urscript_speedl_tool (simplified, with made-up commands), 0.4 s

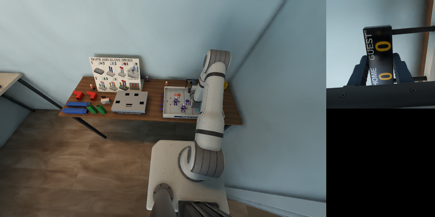R 252 668 690, 5 0 100, 1 100 0, 39. Base. Head 3 58. Camera 1584, 0 85 53, 100 0 0

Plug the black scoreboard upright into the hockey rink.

speedl(in_tool([0.000, 0.027, 0.000, 0.00, 0.00, 0.00]), a=5)
rq_move(187)
set_base([0.000, 0.000, 0.000])
set_head([0.00, 0.00])
